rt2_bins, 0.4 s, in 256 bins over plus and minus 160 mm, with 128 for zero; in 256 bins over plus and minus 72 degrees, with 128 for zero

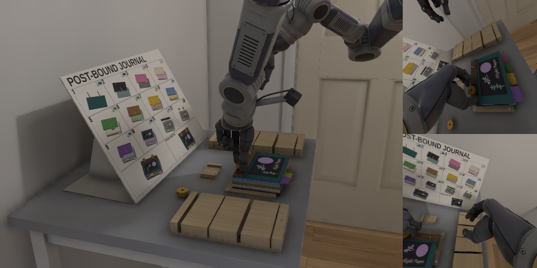R 460 -163 190, 9 32 -94, 96 -30 -1, 26, tips 15 27 124, 23 67 125, 6 68 126, -10 40 66, -21 39 60. L 448 36 57, 0 0 -100, -34 94 0, 30, tips 15 -24 124, 23 -69 125, 6 -70 126, -10 -41 65, -22 -40 59. Base. Camera 280 813 414, 30 -89 -34, -95 -31 -3

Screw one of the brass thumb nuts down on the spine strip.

0 128 128 128 128 128 128 187 128 128 128 128 128 128 128 128 128 128 128 128 128 128 128 128 127 129 128 128 155 175 128 128 128 128 128 128 128 128 128 128 129 128 128 128 128 128 128 128
